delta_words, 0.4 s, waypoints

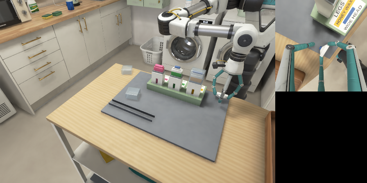R 393 554 614, -4 100 -5, 52 6 85, 56, tips 0 -33 200, 30 17 200, -30 18 200. Base. Camera 601, -2 64 77, 100 3 0

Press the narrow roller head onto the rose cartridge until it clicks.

R right 2 down 20 tipaway 3 ccw 6 tipright 2 close 15t500499500i495499499m506497499 B500500500
